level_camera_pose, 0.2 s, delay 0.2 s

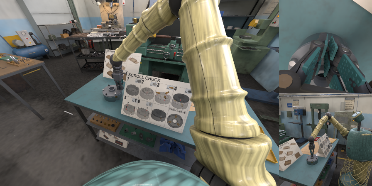R -162 469 628, -1 100 0, -14 0 -99, 6. Base. Head -20 40. Camera 554, 0 64 76, 100 0 0
R460617407499600500486500401006 B500500500 E500500

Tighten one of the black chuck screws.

R460617407500600500502500400019
